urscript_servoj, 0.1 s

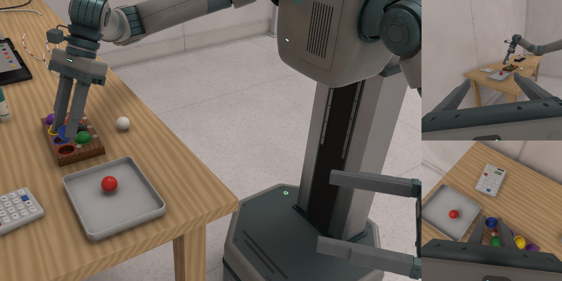R joints 68 26 -55 99 55 -93 -145, 726 -99 98, 43 19 -88, 39 -92 -1, 33. L joints -10 41 44 112 120 -75 133, 470 441 172, 62 -78 -7, -78 -62 8, 128. Torso joints 608. Camera 868 734 608, -44 -70 -57, -85 53 1
servoj([1.1800, 0.4617, -0.9634, 1.7305, 0.9617, -1.6284, -2.5320]) # right
rq_move(188) # right
servoj([-0.1743, 0.7142, 0.7649, 1.9611, 2.0917, -1.3094, 2.3201]) # left
rq_move(0) # left
set_torso([0.608])

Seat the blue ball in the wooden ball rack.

servoj([1.1520, 0.5770, -0.9355, 1.7476, 1.0176, -1.5862, -2.6358]) # right
rq_move(208) # right
servoj([-0.1744, 0.7140, 0.7647, 1.9595, 2.0916, -1.3101, 2.3192]) # left
